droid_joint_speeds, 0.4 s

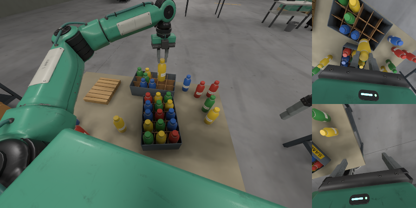R joints 137 75 -118 122 -71 98 -134, 432 -384 297, 0 0 -100, 0 -100 0, 110. L joints 99 31 -84 82 96 -101 81, 659 160 288, 0 0 -100, 47 -88 0, 28. Torso joints 584. Base. Head 18 51. Camera 127 22 589, 59 19 -78, 31 -95 0

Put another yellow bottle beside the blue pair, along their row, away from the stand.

[0.00, 0.00, 0.00, 0.00, 0.00, 0.00, 0.00, 0.00, -0.24, 0.05, -0.06, 0.11, -0.18, 0.21, 0.03, 1.00, 0.000, 0.000, 0.000, 0.000, 0.00, 0.00]
